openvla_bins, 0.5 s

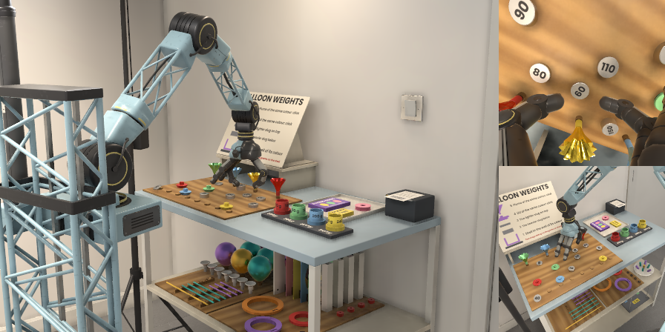R -12 73 2298, 1 98 20, -89 -8 44, 53, tips 0 -39 161, 30 124 157, 0 37 164, -30 124 157. Camera 584, -1 -98 -20

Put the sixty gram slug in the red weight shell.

128 138 130 128 128 128 78 128 130 126 128 128 128 128 125 127 128 128 128
